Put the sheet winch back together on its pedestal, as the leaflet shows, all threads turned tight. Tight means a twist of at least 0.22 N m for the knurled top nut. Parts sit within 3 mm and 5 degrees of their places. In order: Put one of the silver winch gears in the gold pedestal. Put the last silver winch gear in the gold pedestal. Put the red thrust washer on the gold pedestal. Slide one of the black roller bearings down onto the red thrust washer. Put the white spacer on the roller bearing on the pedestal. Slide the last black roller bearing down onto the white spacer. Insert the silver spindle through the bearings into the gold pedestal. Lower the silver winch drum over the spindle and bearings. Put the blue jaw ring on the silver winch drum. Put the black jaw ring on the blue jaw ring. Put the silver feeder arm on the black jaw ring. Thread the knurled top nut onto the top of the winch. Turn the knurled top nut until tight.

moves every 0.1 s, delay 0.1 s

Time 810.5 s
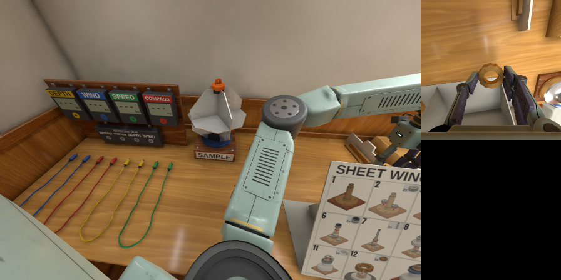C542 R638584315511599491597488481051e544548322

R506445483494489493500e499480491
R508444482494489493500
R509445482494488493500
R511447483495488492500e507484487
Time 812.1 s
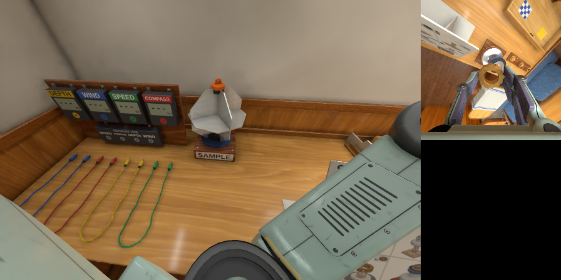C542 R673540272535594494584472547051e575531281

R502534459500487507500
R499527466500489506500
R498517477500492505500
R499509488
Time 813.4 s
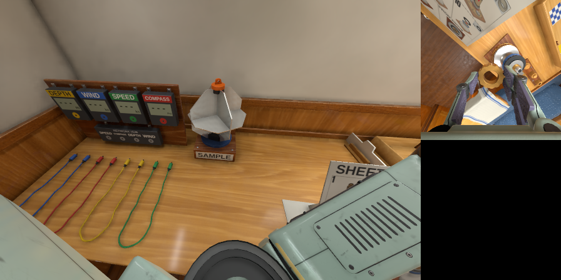C543 R674556252524597501574481564051e581536275

B494485500
B493480500
B491475500
B490471500
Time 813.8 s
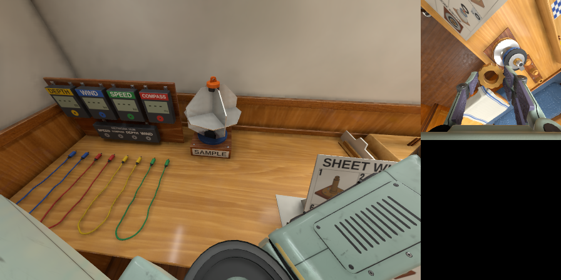C543 R674556252524597501574481564051e580536276

R500500499 B488467499
B487464499
B486461500
B485459500
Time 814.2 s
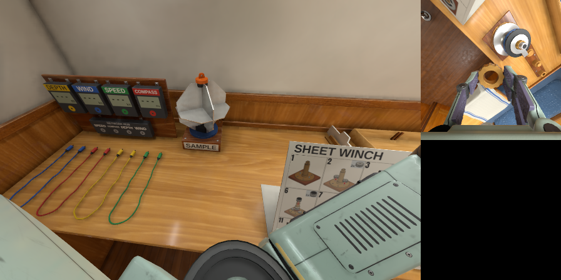C542 R674557252524597501574481564051e580536277

B484458500
B484457500
B484455500
B484455499
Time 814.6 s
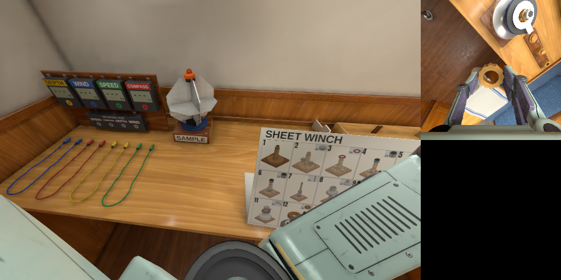C542 R674557252524597501574481564051e580536277

B484456499
B485459500
B486460500
B487463500
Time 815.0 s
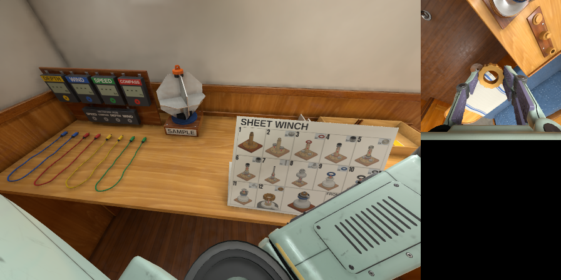C542 R674557252524597501574481564051e580536277

B487466500
B489470500
B490474500
B493479499
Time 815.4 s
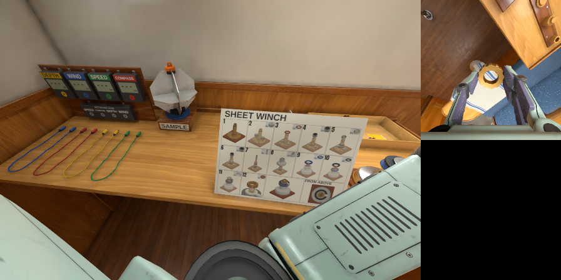C542 R674557252524597501574481564051e581536276

B494484499
B496489500
B498494500
hold
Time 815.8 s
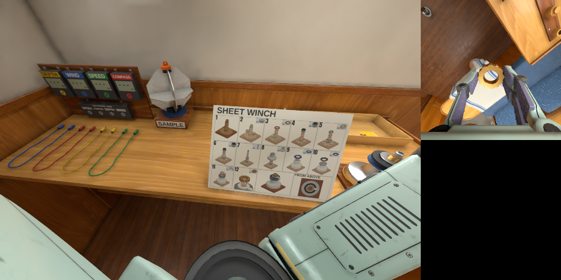C542 R674557252524597501574481564051e581536276

hold
hold
hold
hold
hold
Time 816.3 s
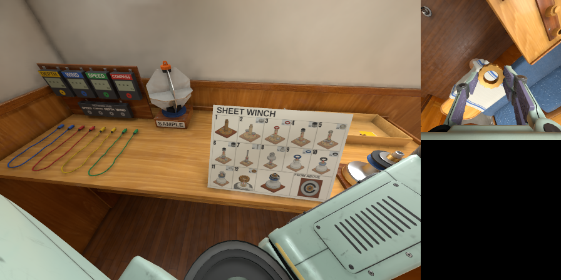C542 R674557252524597501574481564051e581536275

R495505511500498501500
R489511523500496502500
R484516536499494503500
R481518543499493504500
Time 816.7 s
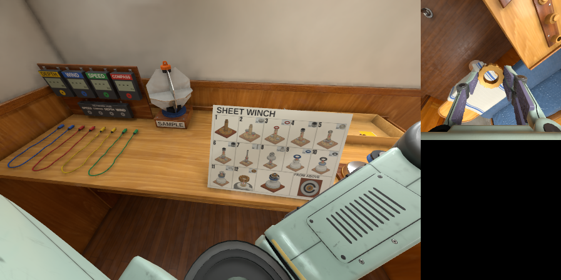C542 R672560258523597502572482567051e579536280

R479518547499492505500
R479516548499491505500
R479513550499490505500
R479511549499491505500
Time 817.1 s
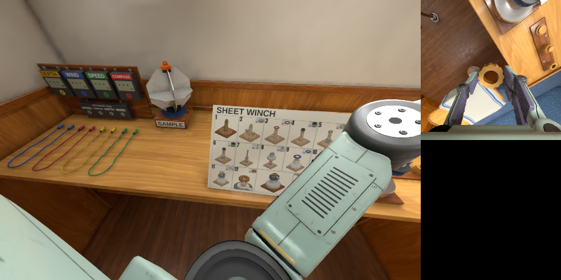C542 R663567278516599503564487576051e572539295

R479508549499491505500
R479506550499490505500
R480502552499489505500
R481499551499490505500
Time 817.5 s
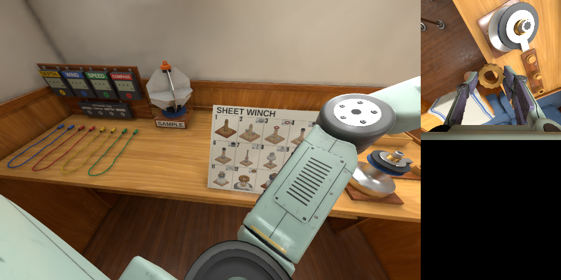C542 R654571299509600503553493584051e565540304

R483496549499490504500
R485496546499490504500
R489499535499491504500
R493504524499493503500
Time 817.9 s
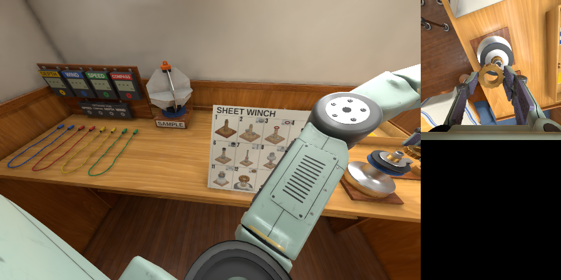C542 R647569319502600501540498591051e562541306

R497505512
R498504506500499501500
R499503502
R500502500
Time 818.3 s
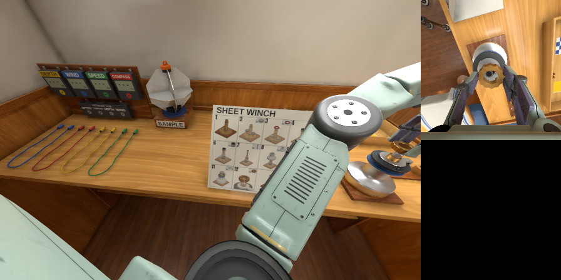C542 R646571324500600500536500593051e563542306

R500501500
hold
R500500500
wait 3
R501504496
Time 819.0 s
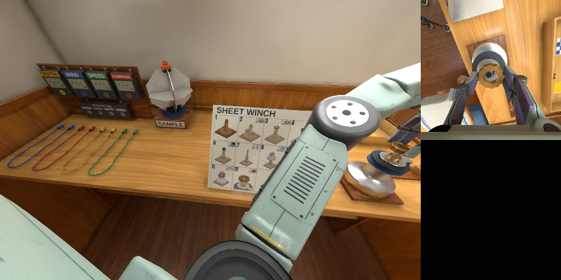C542 R646572324500600500536500593051e563542307

R502508494
R501512495
R500514498
R500514500
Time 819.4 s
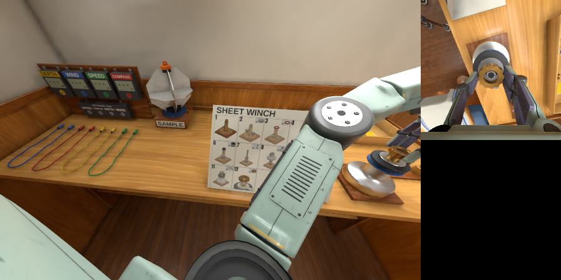C542 R646576323500600500536500593051e562543308

R500511500
R500507499
R501503499499503499500
R501503499500522500500
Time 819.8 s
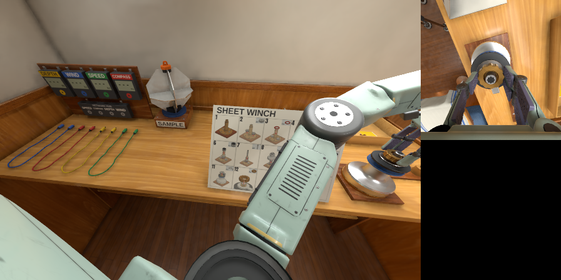C542 R646579323500600500536500593051e561545310

R501503499500542500500
R501503499500553500500
R501503499500556500500
R501503499499556500500
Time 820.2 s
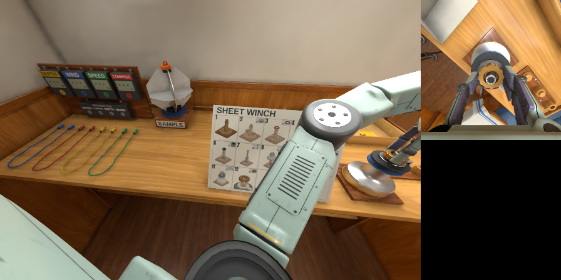C542 R646579323500600500582500557051e561546310

R501502499499554500500
R501502499499556499500
R501502499499557499500
R501502499500556500500
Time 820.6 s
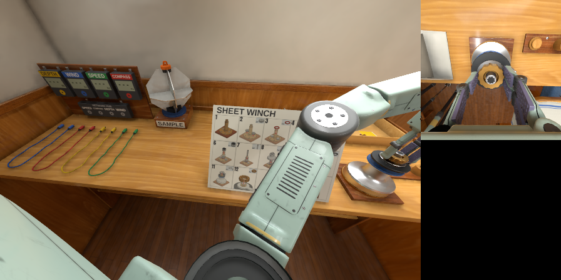C542 R646579323500600500596500473051e561547311

R501502499500556500500
R501502499499556499500
R501502499499555500500
R501502499499556500500
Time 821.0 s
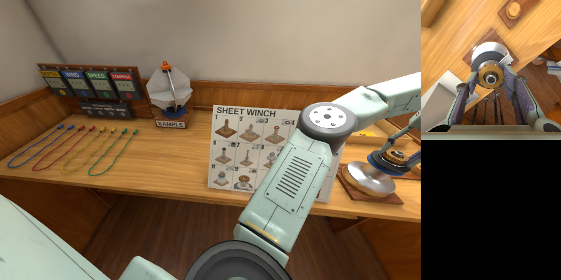C542 R646579323500600500547500412051e562548311

R501502499499555500500
R501502499499556499500
R501502499499557499500
R501502499499556500500
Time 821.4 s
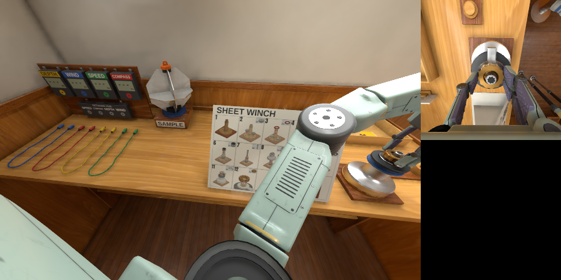C542 R646580323500600500480500402051e562549311

R501502499500555500500
R501502499500556500500
R501502499500556500500
R501502499500557500500
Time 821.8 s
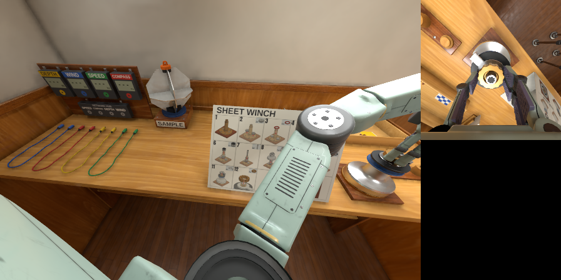C542 R646580323500600500417500445051e562550311

R501502499500556500500
R501502499500555500500
R501502499500555500500
R501502499500556500500
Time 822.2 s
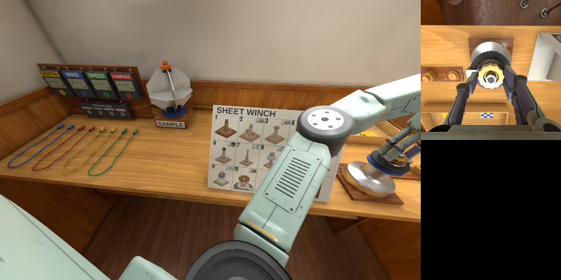C542 R646580323500600500402500520051e562550311

R501502499500556500500
R501502499500555500500e502506501
R501502499500553500500
R501502499500534500500
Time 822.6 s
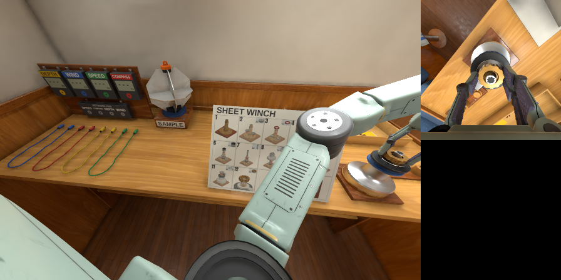C542 R646580323500600500446500584051e563551311

R501502499500514500500
hold
hold
R501502499500500500510
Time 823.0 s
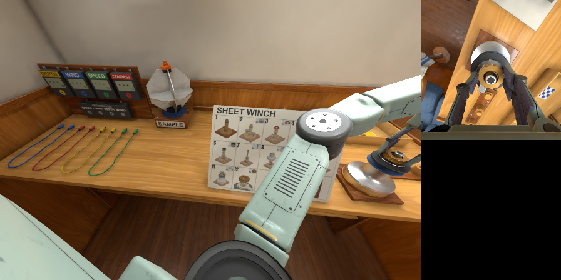C542 R646580323500600500465500593051e563552312

hold
hold
hold
R500500500500497500500
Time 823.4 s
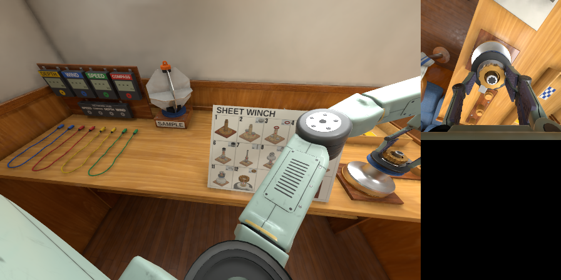C542 R647580323500600500465500593061e563552312

R500500500500479500500
R499499500500460500500
R499499500500449500500
R500499500500448500500
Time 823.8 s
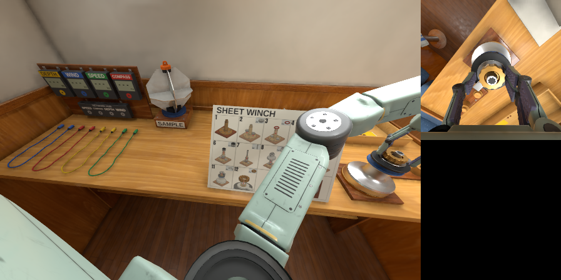C542 R646580323500600500432500573061e563552312

R500499500500448500500
R500499500500448500500
R500499500500447500500
R500500500500448500500
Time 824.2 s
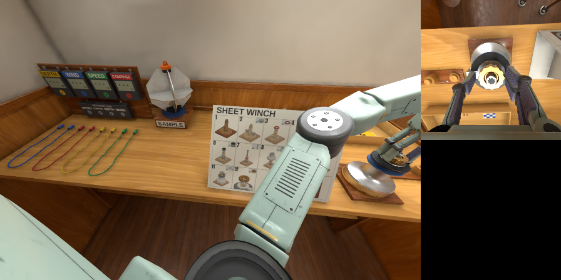C542 R646580323500600500400500506061e563551311

R500500500500448500500
R500500500500447500500
R500500500500447500500
R500500500500447500500
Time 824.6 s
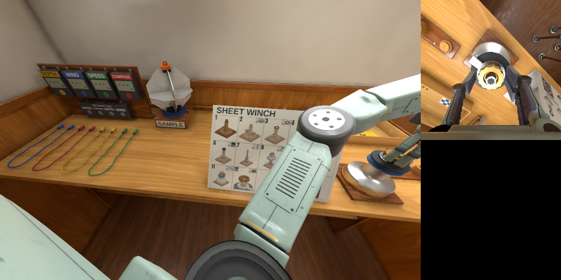C542 R646580323500600500424500436061e563550311

R500500500500447500500
R500500500500448500500
R500500500500448500500
R500500500500448500500e500502501
